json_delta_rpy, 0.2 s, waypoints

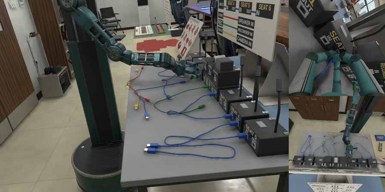R 175 637 43, 9 92 -38, 88 10 46, 5, tips 0 -14 151, -2 -1 142, -13 8 150. Base. Camera 1369 215 508, -90 7 -43, 12 99 -10

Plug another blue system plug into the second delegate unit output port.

{"arm": {"position": {"x": 0.3, "y": 1.4, "z": 0.9}, "rotation": {"roll": 0.3, "pitch": -0.1, "yaw": -0.1}, "grip": 0.00, "thumb": {"thumb_x": 0.0, "thumb_y": 2.9, "thumb_z": -1.5}, "index": {"index_x": -1.0, "index_y": -1.0, "index_z": -0.9}, "middle": {"middle_x": 4.5, "middle_y": -2.5, "middle_z": -1.5}}, "base": {"forward": -0.2, "left": 0.0, "turn_left": 0.0}}
